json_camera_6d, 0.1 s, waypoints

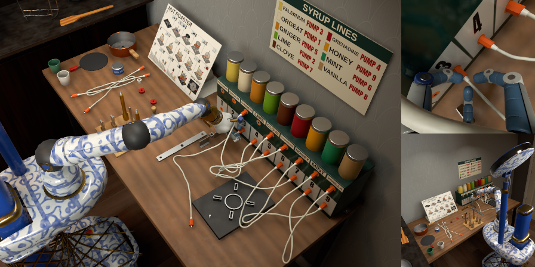R 156 -2 1673, 61 38 69, -54 84 1, 21, tips 0 -18 133, 16 10 132, -16 10 133. Base. Camera 1324, 0 -65 -76
{"arm": {"position": [0.156, -0.002, 1.673], "rotation": [0.582, 0.375, -0.722, -0.537, 0.843, 0.005], "gripper": 0.021, "thumb": [0.000, -0.018, 0.133], "index": [0.016, 0.010, 0.132], "middle": [-0.016, 0.010, 0.133]}, "base": [0.000, 0.000, 0.000]}

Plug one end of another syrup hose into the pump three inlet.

{"arm": {"position": [0.156, -0.001, 1.673], "rotation": [0.582, 0.378, -0.720, -0.537, 0.843, 0.008], "gripper": 0.021, "thumb": [0.000, -0.018, 0.133], "index": [0.016, 0.009, 0.132], "middle": [-0.016, 0.009, 0.133]}, "base": [0.001, 0.000, 0.001]}
